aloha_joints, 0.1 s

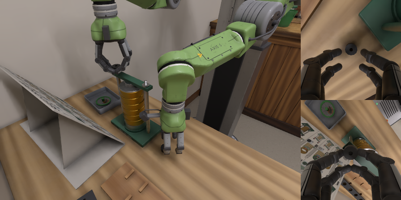R joints -14 26 42 43 123 144 -6, 610 -70 240, 0 0 -100, -80 61 0, 23, tips 18 -20 146, 18 20 146, -18 6 142, -18 -6 142. L joints -6 13 39 33 31 -102 89, 573 143 41, 0 0 -100, -62 -78 0, 38, tips 19 27 147, 18 -27 147, -18 -27 146, -18 27 147. Torso joints 834. Camera 830 355 464, -51 -61 -60, -75 66 -3
[-0.113, 0.229, 0.675, 0.569, 0.546, -1.772, 1.559, 0.30, 0.019, 0.027, 0.147, 0.018, -0.027, 0.147, -0.018, -0.027, 0.146, -0.018, 0.027, 0.147, -0.238, 0.452, 0.728, 0.758, 2.149, 2.508, -0.102, 0.19, 0.018, -0.020, 0.146, 0.018, 0.020, 0.146, -0.018, 0.006, 0.142, -0.018, -0.006, 0.142, 0.834]

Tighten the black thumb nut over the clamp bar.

[-0.114, 0.225, 0.679, 0.571, 0.547, -1.774, 1.560, 0.30, 0.019, 0.027, 0.147, 0.018, -0.027, 0.147, -0.018, -0.026, 0.147, -0.018, 0.027, 0.147, -0.221, 0.498, 0.621, 0.842, 2.104, 2.565, 0.375, 0.07, 0.018, -0.006, 0.141, 0.018, 0.000, 0.139, -0.018, 0.001, 0.139, -0.018, -0.001, 0.139, 0.834]
